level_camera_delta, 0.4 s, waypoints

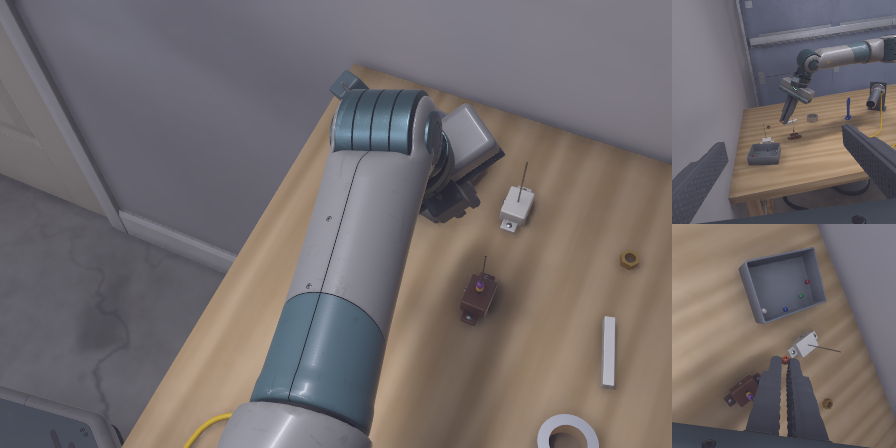R 88 741 479, 31 89 34, 83 -43 37, 7. L -372 507 746, 83 21 -51, -52 -2 -85, 128. Camera 864, -5 85 52, 100 6 0

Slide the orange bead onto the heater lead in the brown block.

R511498454544522531499 L500500500500500500500
